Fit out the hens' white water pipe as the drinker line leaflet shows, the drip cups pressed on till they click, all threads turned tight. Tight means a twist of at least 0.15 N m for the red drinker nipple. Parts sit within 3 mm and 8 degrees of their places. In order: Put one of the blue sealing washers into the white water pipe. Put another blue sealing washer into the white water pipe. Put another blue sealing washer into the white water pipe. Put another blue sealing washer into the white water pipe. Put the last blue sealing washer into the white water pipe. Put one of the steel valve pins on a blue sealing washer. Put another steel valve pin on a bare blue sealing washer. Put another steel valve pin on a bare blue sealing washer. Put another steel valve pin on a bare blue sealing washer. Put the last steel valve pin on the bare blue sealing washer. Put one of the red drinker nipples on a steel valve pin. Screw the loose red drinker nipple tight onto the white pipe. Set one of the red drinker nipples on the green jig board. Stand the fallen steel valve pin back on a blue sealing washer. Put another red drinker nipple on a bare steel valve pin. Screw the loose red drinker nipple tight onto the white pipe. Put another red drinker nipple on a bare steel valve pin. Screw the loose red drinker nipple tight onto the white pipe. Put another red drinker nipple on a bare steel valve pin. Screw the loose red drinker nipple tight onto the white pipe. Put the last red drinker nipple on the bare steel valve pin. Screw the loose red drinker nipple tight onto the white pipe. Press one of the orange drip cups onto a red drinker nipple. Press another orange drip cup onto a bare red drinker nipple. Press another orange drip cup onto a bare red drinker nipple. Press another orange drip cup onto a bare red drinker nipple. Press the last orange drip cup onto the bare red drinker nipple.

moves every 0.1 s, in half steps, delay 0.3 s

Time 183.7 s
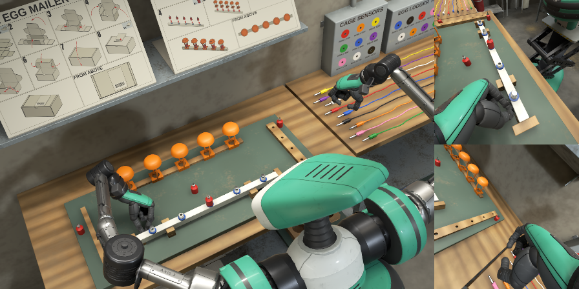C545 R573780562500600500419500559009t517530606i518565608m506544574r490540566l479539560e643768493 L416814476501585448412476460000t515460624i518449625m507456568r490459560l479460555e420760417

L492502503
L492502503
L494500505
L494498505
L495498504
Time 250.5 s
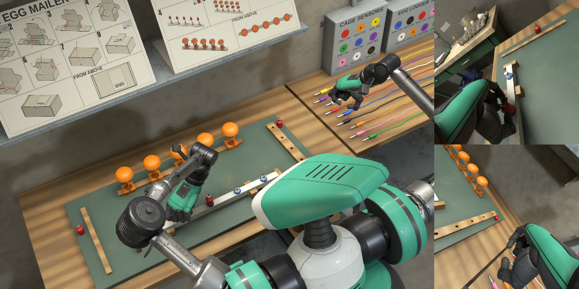C545 R573780562500600500419500559009t517530606i518565608m506544574r490540566l479539560e643768492 L445810484500600500570500572007t518469606i519437607m506457571r490460564l479461557e433738428

L496502501500614500500m500500497l500500498
L496502501498618501500m500500497r500499497l500499498e448538409
L496502501498618501500e443566400
L496504501500618500500m500499498r500499498l500499498e448582386
L494504502500618500500
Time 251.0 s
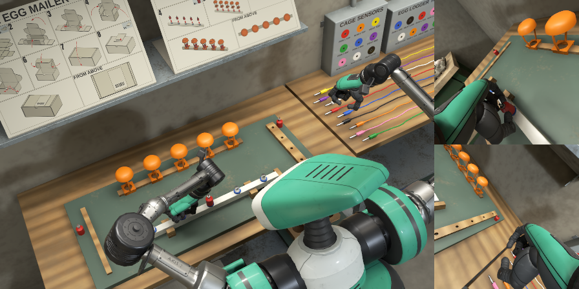C545 R573780562500600500419500559009t517530606i518565608m506544574r490540566l479539560e643768493 L445810483501600500600499500007t518468606i518437608m506457566r490460559l479460554e428737416

L494504502498618501500m500499498r499499498l500499499
L495504504498614501500
L497506502500608500500
L497506502499602498500
L498506501499600498500
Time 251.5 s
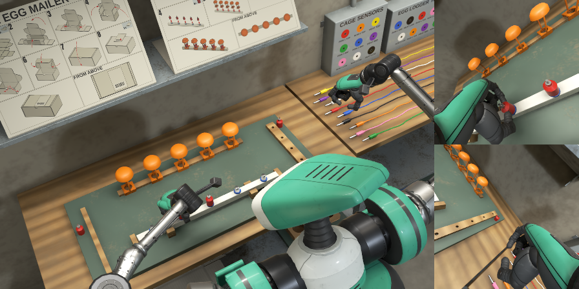C545 R573780562500600500419500559009t517530606i518565608m506544574r490540566l479539560e643768492 L444809484500600499550499413007t518468606i518437608m506455563r490458556l478459551e417755389

L498506501499600498500
L500506500499602498500
L501506502497604500500
L501506502497608500500
L501506502496614498500
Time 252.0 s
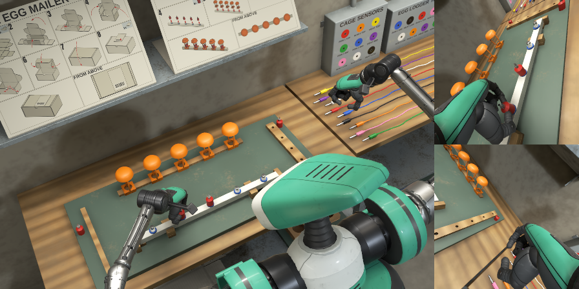C545 R573780562500600500419500559009t517530606i518565608m506544574r490540566l479539560e643768492 L444809485499600500463500407007t518468606i518437608m506455563r490458556l478458551e417763380

L503504500496618498500
L504504502497620500500e511486609
L504504502497620500500
L504504499497618500500
L503504498497606500500e528488589
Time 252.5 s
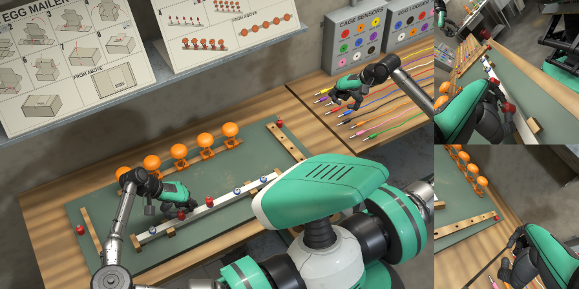C545 R573780562500600500419500559009t517530606i518565608m506544574r490540566l479539560e643768492 L444809485499600501402499479007t519468607i518437608m506455563r490458556l478458551e416762398

L502504496497588500500
L500502497496556501500
L498502497496526501500
L496504495498508501500t495476483i506527480r500499500
hold
